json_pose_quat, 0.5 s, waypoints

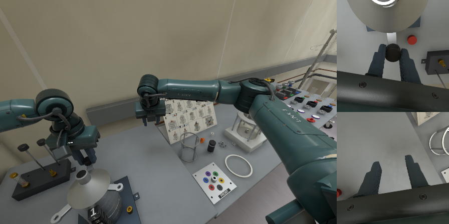R 546 -106 222, 34 -5 -94, -16 -99 0, 42. L 437 133 215, 0 0 -100, 15 99 0, 24. Base. Camera 113 -30 571, 78 -28 -56, -34 -94 0
{"right": {"position": [0.546, -0.106, 0.222], "rotation": [0.012, 0.981, -0.081, 0.175], "gripper": 0.042}, "left": {"position": [0.437, 0.133, 0.215], "rotation": [0.001, 0.077, 0.997, 0.001], "gripper": 0.024}, "base": [0.000, 0.000, 0.000]}

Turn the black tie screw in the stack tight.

{"right": {"position": [0.546, -0.107, 0.223], "rotation": [0.011, 0.982, -0.081, 0.171]}, "left": {"position": [0.436, 0.131, 0.215], "rotation": [0.001, 0.434, 0.901, 0.000], "gripper": 0.017}}
